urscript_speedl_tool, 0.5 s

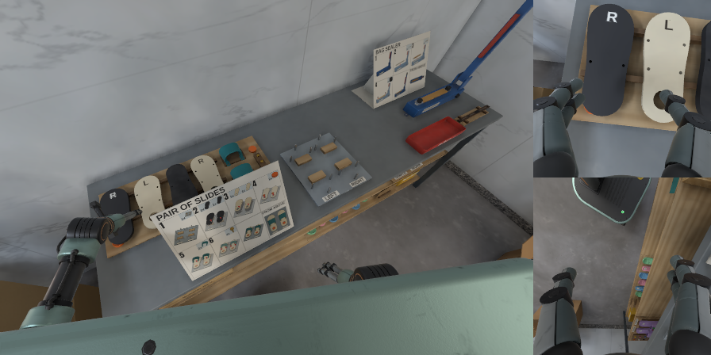R 221 722 74, -1 100 6, -63 -5 77, 126, tips 0 -75 146, 12 74 147, -12 74 147. L -522 746 295, -28 85 45, 85 0 53, 107, tips 0 63 145, 12 -61 146, -12 -61 146. Base. Camera 1649, 0 84 54, 100 0 0

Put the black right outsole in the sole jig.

speedl(in_tool([0.000, 0.002, 0.000, 0.00, 0.00, 0.00]), a=5) # right
rq_move(0) # right
set_thumb([0.000, 0.000, 0.000]) # right
set_index([0.000, 0.000, 0.000]) # right
set_middle([0.000, 0.000, 0.000]) # right
speedl(in_tool([0.124, -0.060, 0.093, 0.01, 0.00, -0.02]), a=5) # left
rq_move(38) # left
set_thumb([0.000, 0.000, 0.000]) # left
set_index([0.000, 0.000, 0.000]) # left
set_middle([0.000, 0.000, 0.000]) # left
set_base([0.000, 0.000, 0.000])
